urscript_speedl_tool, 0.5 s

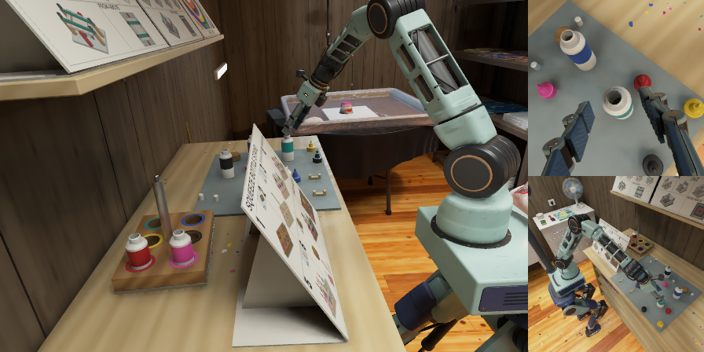R 77 352 1231, -46 83 32, 57 0 82, 60. Base. Camera 1342, -3 40 92, 100 7 0

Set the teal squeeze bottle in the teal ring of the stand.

speedl(in_tool([-0.024, -0.002, 0.086, 0.00, 0.00, 0.00]), a=5)
rq_move(145)
set_base([0.000, 0.000, 0.000])
